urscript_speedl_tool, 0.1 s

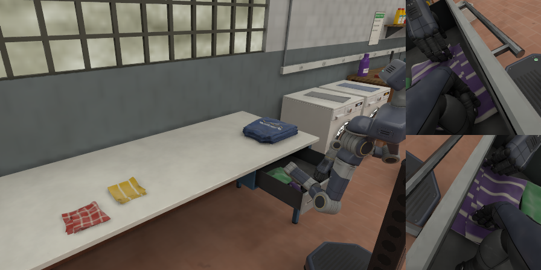R 774 957 1491, 17 98 11, -82 20 -54, 84, tips 15 -3 125, 21 96 126, 4 96 125, -12 97 121, -27 97 106. L 620 970 1334, 17 97 -20, -78 1 -62, 0, tips 21 -44 80, 17 -48 125, 6 -43 75, -10 -40 66, -22 -39 59. Base. Camera 1611, 0 40 92, 100 0 0

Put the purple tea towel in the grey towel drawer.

speedl(in_tool([0.000, -0.007, -0.025, 0.00, 0.00, 0.00]), a=5) # right
rq_move(35) # right
set_thumb([0.000, 0.000, 0.000]) # right
set_index([0.000, 0.000, 0.000]) # right
set_middle([0.000, 0.000, 0.000]) # right
set_ring([0.000, 0.000, 0.000]) # right
set_little([0.000, 0.000, 0.000]) # right
speedl(in_tool([0.000, 0.000, 0.000, 0.00, 0.00, 0.00]), a=5) # left
rq_move(255) # left
set_thumb([0.000, 0.000, 0.000]) # left
set_index([0.000, 0.000, 0.000]) # left
set_middle([0.000, 0.000, 0.000]) # left
set_ring([0.000, 0.000, 0.000]) # left
set_little([0.000, 0.000, 0.000]) # left
set_base([0.000, 0.000, 0.00])
